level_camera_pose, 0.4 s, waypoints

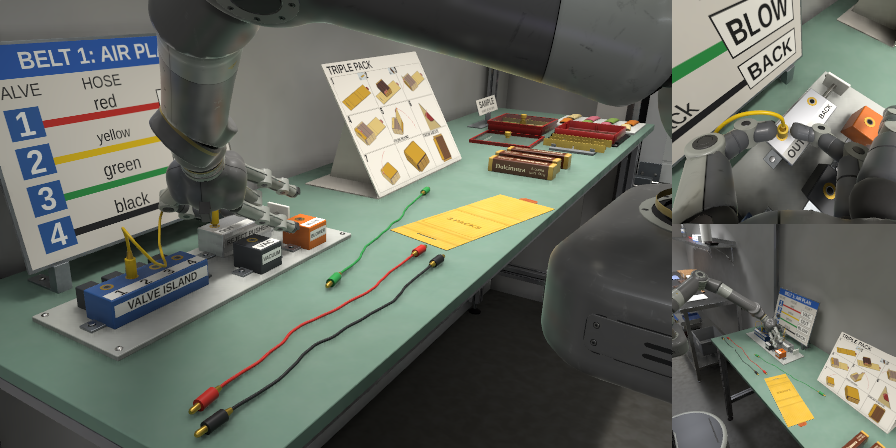R -190 336 992, -7 66 75, 100 0 9, 15, tips 0 -20 158, 30 125 157, 0 18 160, -30 121 160. Camera 406, 0 34 94, 100 -1 0
R452584498493566575600500509015t500500500i500500500m500500500r500500500

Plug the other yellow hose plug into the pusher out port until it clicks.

R453584498493566575600500509000t500509496i500497503m500486494r500501498
